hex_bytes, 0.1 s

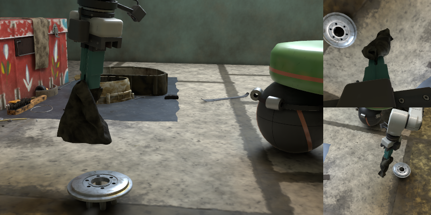R -133 128 695, -14 99 9, -74 -17 65, 4. Camera 326, 0 25 97, 100 -1 0

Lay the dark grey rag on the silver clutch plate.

89B7037CF8607EA7FAFCB
